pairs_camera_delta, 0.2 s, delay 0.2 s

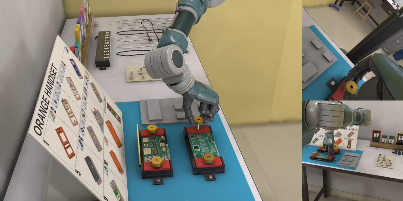R 127 49 951, 2 85 53, 94 -20 28, 17, tips 15 29 124, 24 61 125, 6 63 125, -10 43 56, -22 41 51. Base. Camera 616, -2 -84 -54

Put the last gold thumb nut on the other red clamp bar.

position x=+0 y=+9 z=+5 grip=-15 thumb thumb_x=+1 thumb_y=+11 thumb_z=-3 index index_x=-1 index_y=-5 index_z=-1 middle middle_x=-1 middle_y=-5 middle_z=-2 ring ring_x=+0 ring_y=+0 ring_z=+0 little little_x=+0 little_y=+0 little_z=+0 | base forward=+0 left=+0 turn_left=+0.0
